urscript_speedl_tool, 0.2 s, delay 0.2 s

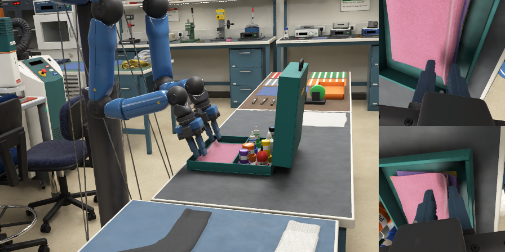R 6 532 1490, 31 94 -10, -89 33 31, 20. L 71 532 1675, 31 94 -11, -89 33 31, 20. Base. Camera 586, -2 28 96, 100 6 0

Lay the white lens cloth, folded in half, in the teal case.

speedl(in_tool([-0.031, -0.074, -0.113, -0.03, 0.00, 0.00]), a=5) # right
rq_move(201) # right
speedl(in_tool([-0.030, -0.075, -0.112, -0.05, -0.01, -0.02]), a=5) # left
rq_move(201) # left
set_base([0.000, 0.000, 0.00])
